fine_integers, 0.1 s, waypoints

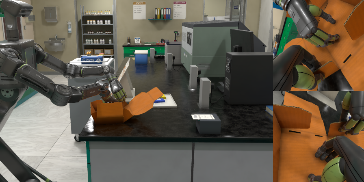R 530 63 17, 0 0 -100, 47 88 0, 41, tips 16 17 124, 21 73 125, 4 74 125, -12 76 122, -28 78 109. L 605 168 67, 44 4 -90, -2 100 3, 0, tips 15 -41 124, 21 -54 125, 4 -54 125, -13 -51 122, -28 -52 109. Base. Camera 568 -1660 600, 8 97 -25, 100 -8 -1
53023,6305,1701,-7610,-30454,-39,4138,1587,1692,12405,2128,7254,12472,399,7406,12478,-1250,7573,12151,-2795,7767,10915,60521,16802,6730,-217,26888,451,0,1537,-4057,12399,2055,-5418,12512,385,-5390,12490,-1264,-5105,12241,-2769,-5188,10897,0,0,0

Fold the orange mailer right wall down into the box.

52860,6137,441,-7602,-30482,-160,2640,1482,2274,12401,2128,7360,12499,395,7340,12507,-1246,7593,12148,-2781,7788,10913,60149,16856,6726,-212,26879,578,0,1679,-5541,11845,2014,-4693,12240,409,-5092,12349,-1188,-4733,12090,-2765,-5351,10915,-2,-8,-7
